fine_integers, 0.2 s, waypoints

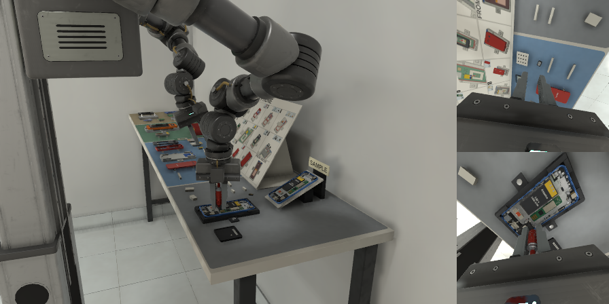R 313 18 41, 0 0 -100, 94 -34 0, 15. L 338 348 133, 35 5 -94, -94 1 -35, 22. Base. Camera 105 -773 430, 27 92 -29, 96 -28 0
31255,1756,4124,-25704,-18054,-24,1475,33790,34786,13293,-20048,20088,-3038,2213,0,0,0

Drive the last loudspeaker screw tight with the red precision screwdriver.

31345,1690,4014,-29778,-10071,-89,41,33813,34801,13269,-20051,20084,-3038,2213,1,0,3
